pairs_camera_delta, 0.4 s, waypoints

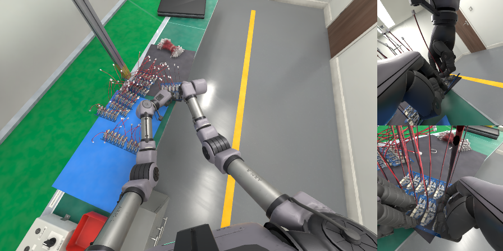R -52 -201 821, -41 44 80, -7 -89 45, 0, tips 15 40 107, 21 51 109, 5 45 63, -12 43 56, -28 40 51. L -96 -169 802, 37 -12 92, -53 79 32, 0, tips 21 -44 81, 21 -50 125, 5 -44 74, -11 -40 66, -27 -38 59. Base. Camera 699, 0 -36 -93

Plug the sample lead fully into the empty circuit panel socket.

R: position x=-1 y=-2 z=-6 rotation rx=-0.3 ry=+0.0 rz=-0.1 thumb thumb_x=+1 thumb_y=+3 thumb_z=-1 index index_x=+0 index_y=-4 index_z=-2 middle middle_x=+0 middle_y=-1 middle_z=+2 ring ring_x=+0 ring_y=+0 ring_z=+0 little little_x=+0 little_y=+0 little_z=+1 | L: position x=+1 y=+2 z=+1 rotation rx=+0.0 ry=+0.1 rz=-0.5 thumb thumb_x=+0 thumb_y=+0 thumb_z=+0 index index_x=+0 index_y=-3 index_z=+0 middle middle_x=+0 middle_y=+0 middle_z=+0 ring ring_x=+0 ring_y=+0 ring_z=+0 little little_x=+0 little_y=+0 little_z=+0 | base forward=+0 left=+0 turn_left=+0.0
